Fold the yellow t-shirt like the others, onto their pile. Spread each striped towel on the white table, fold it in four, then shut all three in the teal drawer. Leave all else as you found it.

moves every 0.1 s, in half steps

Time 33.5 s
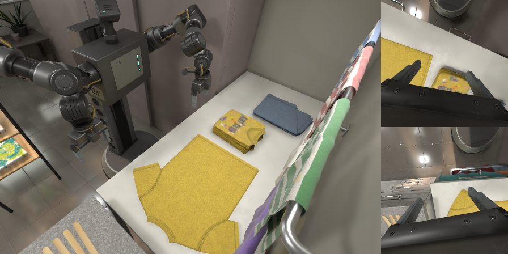C546 R416658373500600500551500586110e357566386 L520657456500600500551500586110e509581517

hold
B500500494
B500500479
R498500500 B500500461
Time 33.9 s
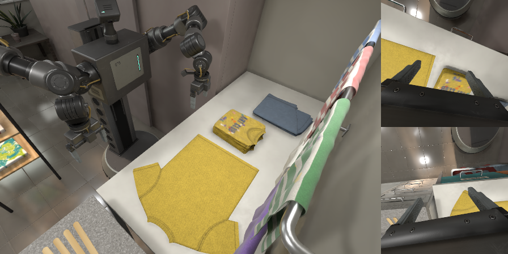C546 R410658373500600500555500584110e354566387 L518657451500600500555500584110e509581514

L495498495 B500500447
B500500442
R496500499 B500500446
L502500502 B500500458
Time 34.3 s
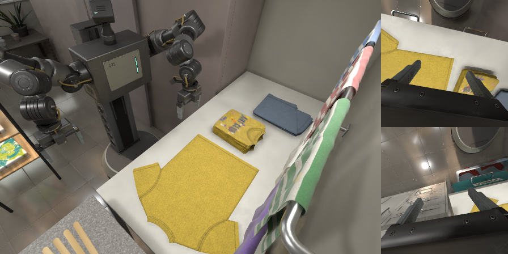C546 R386659372500600500568500574110e333567396 L504657431500600500568500574110e506582496

B500500477
R506498503
L506502503
L504500503
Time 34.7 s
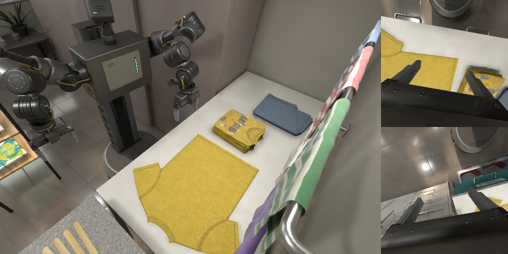C546 R383658373500600500569500572110e328566398 L503657429500600500569500572110e506582491

hold
hold
hold
hold
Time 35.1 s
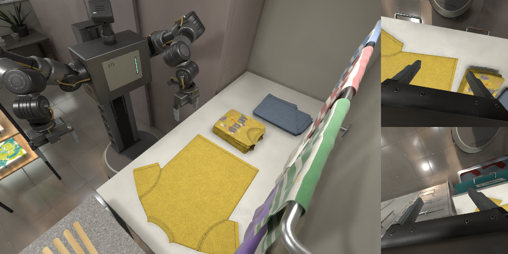C546 R383658372500600500569500572110e329566398 L503657429500600500569500572110e506581492

hold
R500500500
R499504494499498496500
R500508486496498489500
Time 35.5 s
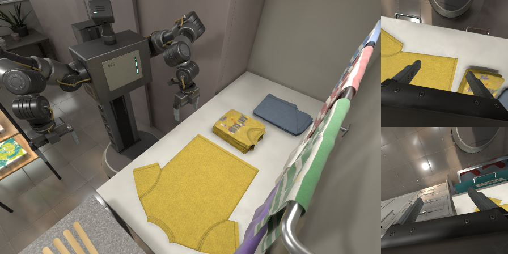C546 R383659372502600499569499573110e328567398 L503657429500600500569500572110e506581492

R502514476491496482500e462526496
R505520466487494478500e450536497
R508526459484492471500e438552493
R515532452479492465500e427570491
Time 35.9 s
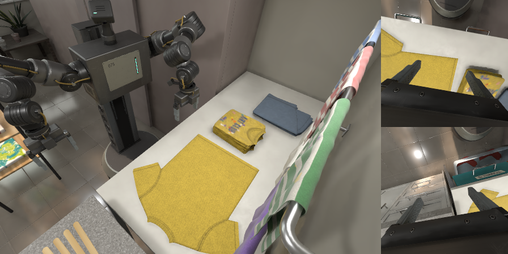C546 R384663365518598491565494576110e319574397 L503657430500600500569500572110e506582492

R524534447476492460500e423584488
R535538445472492457500e426602483
R547536444468492457500e432618480
R558534448464496454500e442628479
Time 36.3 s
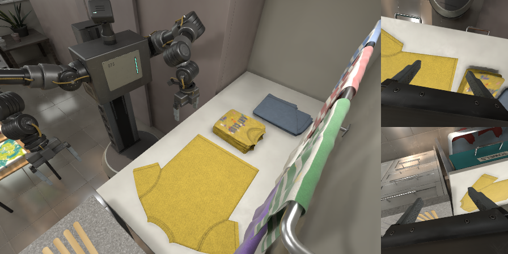C546 R392670354546586476559491580110e305592394 L503657429500600500569500572110e506581492

R572530452464498454500e457642473
R585524460464500456500e476648468
R596518470464502458500e499652464
R604510479465506462500
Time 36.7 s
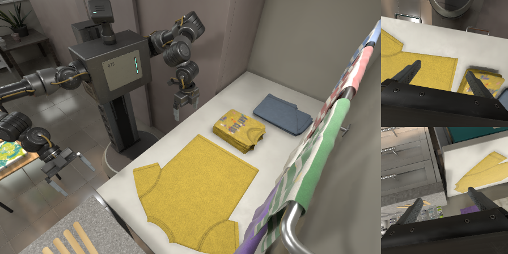C546 R408675347567562458557494582110e300620388 L503657429500600500569500572110e506581492

R611502490469508465500
R611496500472508470500e559626460
R609490512478508474500e573608460
R606482520479508479500e583590462
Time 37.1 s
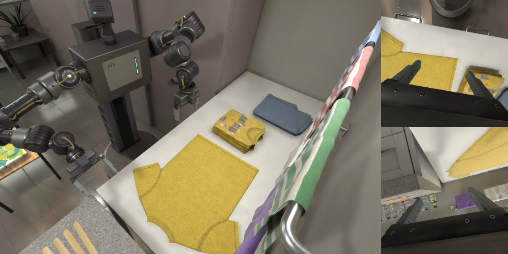C546 R429674347574540446560496580110e310645380 L503657429500600500569500572110e506582492

R597480529482508483500e588578467
R586480533486506488500e585564472
R574480533489506492500e581546474
R562480532491504495500e572536480
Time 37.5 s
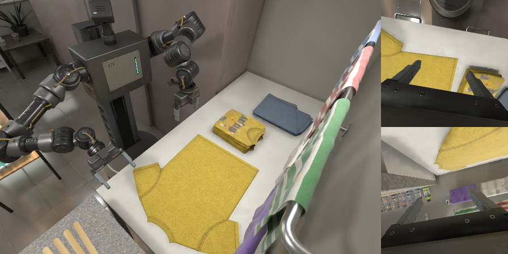C546 R445670353574529440563499577110e327658374 L503657429500600500569500572110e506581492

R550484528493502495500e559526487
R535490521
R520492515
R509496507498500500500
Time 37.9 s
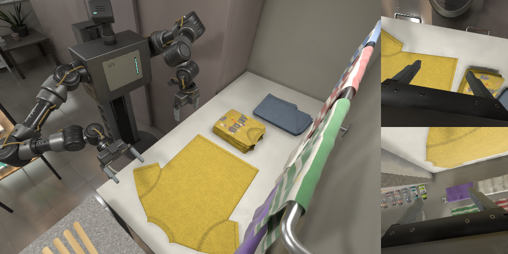C546 R451668357574526439564500577110e336661372 L503657429500600500569500572110e506582492

R502498502
hold
hold
hold
R501500504497496506500 L502500500500506500500
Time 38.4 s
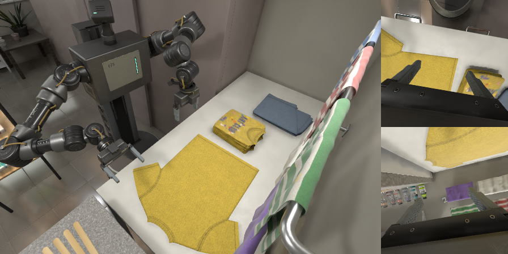C546 R451668357574526438564500577110e336662372 L503657429500600500569500572110e506582492

R501500506494492513496 L502502502500514500496e497492504
R503498509491488523500 L504504503500524500500
R502500510490484529494 L504506503500532498494
R502502512487482534500 L506508503498536498500
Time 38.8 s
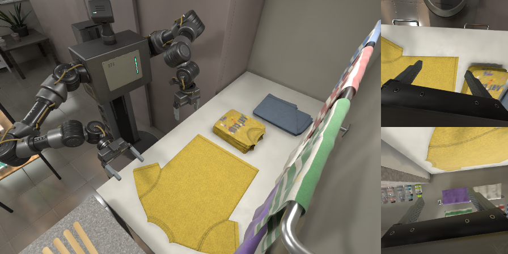C546 R452668359575532442557512581104e339655369 L504658430500600500579499562104e505580492

R500504510486482536500 L506508503498536498500
R500502510487482534500 L506508503500536500500
R500504510487482534495 L506506503500536500495
R500504510487482534500 L506508503500536498500
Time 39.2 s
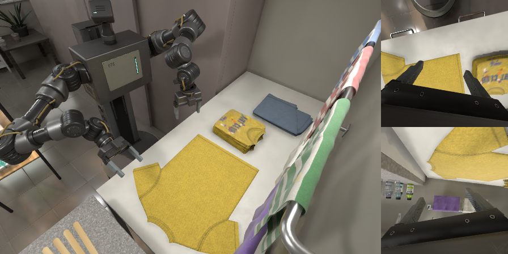C546 R452669361574543448541532585099e346646366 L505659430501600500592499540099e506580493

R500504512487482534500e543448486 L506508503498534498500e499492506
R500502512487482534500e540440488 L506508503500534498500e497492506
R500502512486482536495e540436492 L506506503500536500495e499492506
R500504512487482534500e537440493 L506508503500536500500
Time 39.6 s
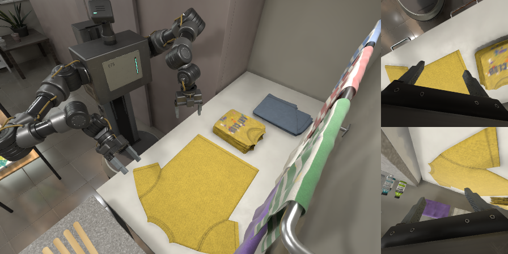C546 R452669364568555452521548585094e353636364 L506661431502600499598498517094e506579494

R500504510487482534500e537438497 L506510503498536500500
R500504510487482534500e538438500 L506510503498536498500
R499502510487482534495e542442502 L506508503498536498495
R498502512487482534500e540444504 L506510503500536498500
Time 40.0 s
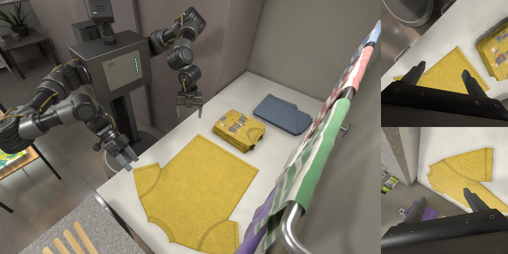C546 R452670365560565454499558581089e361624364 L507663431503600498600497493089e506578495

R498502512487480532497e534448505 L506510503500536498497
R500502512489474531500e521452507 L506510503500536498500
R502504514492470527497e507460507 L506510503500536498497
R502504514492468525500e501466506 L506510503500536498500
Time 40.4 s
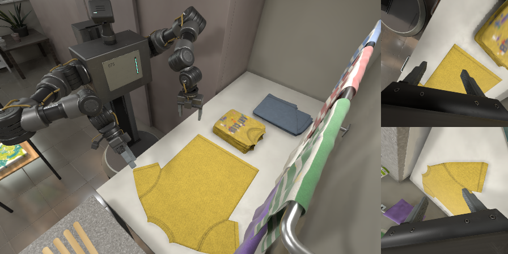C546 R452671368553574458473562574083e365615365 L508665432503600498595496469083e506578495

R502506514492468523497e501466506 L506510503501536496497
R502506514492468523500e505468507 L508510503501536496500
R502506516492468523497e507462509 L508512503501538496497
R500508516492468525500e511462510 L508512503500538498500
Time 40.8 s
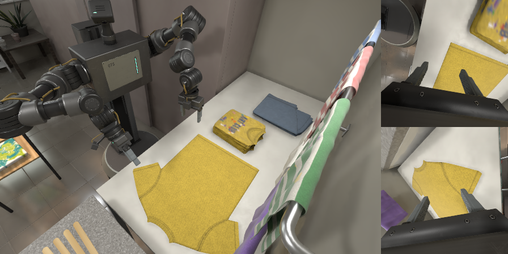C546 R452672371549580465449559562077e366608366 L509667432505600497584495446077e506577496

R500508514492468525497e515464510 L508512503500536498497
R500508514494468523500e517476509 L508512503500536498500e508506503
R500510512494468523497e519484507 L508514503501536496497e514512502
R500510512492468523500 L506514503501536496500
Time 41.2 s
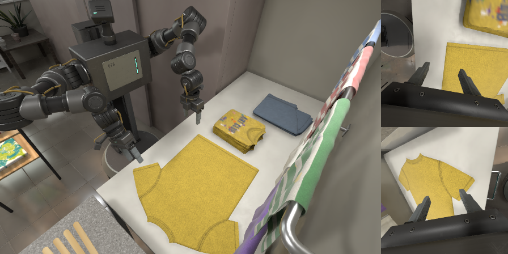C546 R452674373543586471428552546071e369603368 L511670433505600496568494427071e507578496

R500510512492468525497 L508512501500536498497
R498510512492468525500e529478510 L508512503500538498500
R498510512492468523496e528470514 L508514503500538498496
R499510510492468523500e528474512 L506514503501536496500e510508501
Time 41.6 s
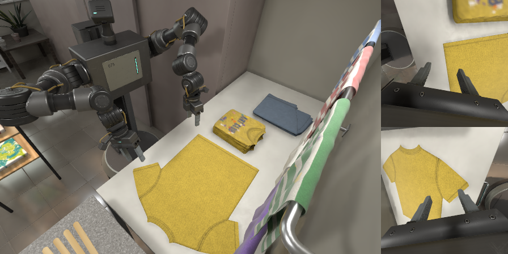C546 R452676376534590475412540526064e374599370 L512672433506600495547493412064e508579496

R500510510493466521497e527484510 L506514503501538496497e514512500
R501510508495464519500 L508516503501538496500e512512502
R503510509496462516497 L508516501501540494497e508510499
R501510508496462514500 L508514501501538494500e507508497
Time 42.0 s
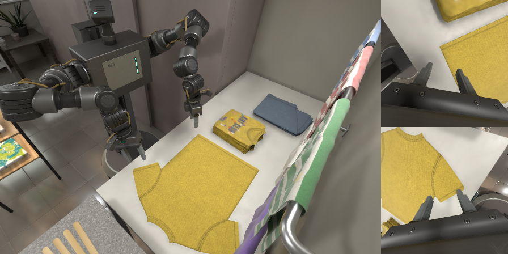C546 R452678377528594478404529502058e378597371 L514675434507600494523493403058e511581497

R500510510496462512497 L506514501503540494497e507510497
R501512508496462512500 L508518503503540494500e506510499
R501514508496462514496 L508518501503540494496e508514499
R501514508496462514500 L508518501501540494500e508510499
